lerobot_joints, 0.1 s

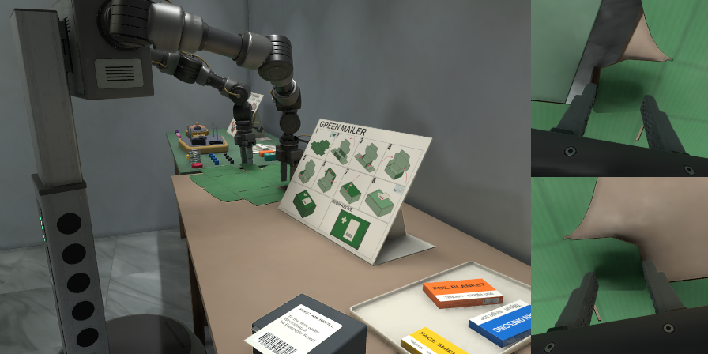R joints 78 13 -120 62 -53 6 -30, 588 -171 811, 0 6 -100, -11 -99 -6, 51. L joints 75 8 -114 44 -58 13 -53, 623 163 814, -1 -11 -99, -10 -99 11, 51. Torso joints 828. Base. Camera -248 -1273 1200, 54 80 -26, 83 -56 -2
{"right_j1.pos": 78.5, "right_j2.pos": 12.7, "right_j3.pos": -119.7, "right_j4.pos": 62.4, "right_j5.pos": -53.2, "right_j6.pos": 6.0, "right_j7.pos": -29.7, "right_grip.pos": 46, "left_j1.pos": 75.3, "left_j2.pos": 7.6, "left_j3.pos": -114.1, "left_j4.pos": 44.0, "left_j5.pos": -57.6, "left_j6.pos": 12.8, "left_j7.pos": -53.5, "left_grip.pos": 46, "t1.pos": 827.6, "forward.pos": 0.0, "left.pos": 0.0, "turn_left.pos": 0.0}

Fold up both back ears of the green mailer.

{"right_j1.pos": 79.7, "right_j2.pos": 14.2, "right_j3.pos": -117.9, "right_j4.pos": 65.2, "right_j5.pos": -52.8, "right_j6.pos": 6.4, "right_j7.pos": -29.3, "right_grip.pos": 46, "left_j1.pos": 76.5, "left_j2.pos": 8.3, "left_j3.pos": -112.7, "left_j4.pos": 46.7, "left_j5.pos": -58.5, "left_j6.pos": 12.7, "left_j7.pos": -52.7, "left_grip.pos": 45, "t1.pos": 827.6, "forward.pos": -0.1, "left.pos": 0.0, "turn_left.pos": 0.0}
